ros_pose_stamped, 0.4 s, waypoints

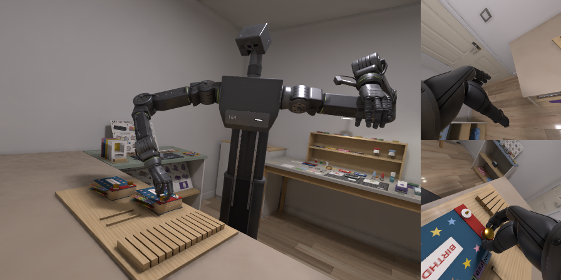R 382 -246 75, 0 -2 -100, 26 96 -2, 25, tips 11 21 104, 20 59 105, 6 59 105, -8 34 51, -18 34 46. L 395 360 419, 0 0 -100, -100 0 0, 81, tips 13 10 103, 18 -89 104, 3 -90 105, -11 -90 102, -24 -88 86. Base. Camera 1102 124 400, -96 -27 -12, -29 95 10
right_pose: {position: {x: 0.3820, y: -0.2460, z: 0.0745}, orientation: {x: 0.133, y: 0.991, z: -0.012, w: 0.000}}
right_gripper: {position: 0.0254}
right_thumb: {thumb_x: 0.0111, thumb_y: 0.0209, thumb_z: 0.1042}
right_index: {index_x: 0.0202, index_y: 0.0585, index_z: 0.1049}
right_middle: {middle_x: 0.0055, middle_y: 0.0593, middle_z: 0.1054}
right_ring: {ring_x: -0.0081, ring_y: 0.0339, ring_z: 0.0509}
right_little: {little_x: -0.0181, little_y: 0.0342, little_z: 0.0458}
left_pose: {position: {x: 0.3952, y: 0.3604, z: 0.4192}, orientation: {x: 0.707, y: -0.707, z: 0.000, w: 0.001}}
left_gripper: {position: 0.0806}
left_thumb: {thumb_x: 0.0126, thumb_y: 0.0104, thumb_z: 0.1033}
left_index: {index_x: 0.0177, index_y: -0.0891, index_z: 0.1042}
left_middle: {middle_x: 0.0033, middle_y: -0.0896, middle_z: 0.1052}
left_ring: {ring_x: -0.0105, ring_y: -0.0901, ring_z: 0.1021}
left_little: {little_x: -0.0236, little_y: -0.0879, little_z: 0.0857}
base: {forward: 0.0000, left: 0.0000, turn_left: 0.000}

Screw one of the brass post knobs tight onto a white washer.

right_pose: {position: {x: 0.3834, y: -0.2427, z: 0.0772}, orientation: {x: -0.356, y: 0.934, z: -0.001, w: -0.002}}
right_gripper: {position: 0.0195}
right_thumb: {thumb_x: 0.0133, thumb_y: 0.0266, thumb_z: 0.1033}
right_index: {index_x: 0.0192, index_y: 0.0568, index_z: 0.1050}
right_middle: {middle_x: 0.0055, middle_y: 0.0556, middle_z: 0.1043}
right_ring: {ring_x: -0.0081, ring_y: 0.0339, ring_z: 0.0555}
right_little: {little_x: -0.0181, little_y: 0.0332, little_z: 0.0499}
left_pose: {position: {x: 0.3957, y: 0.3601, z: 0.4190}, orientation: {x: 0.707, y: -0.707, z: -0.001, w: 0.000}}
base: {forward: 0.0000, left: 0.0001, turn_left: 0.000}
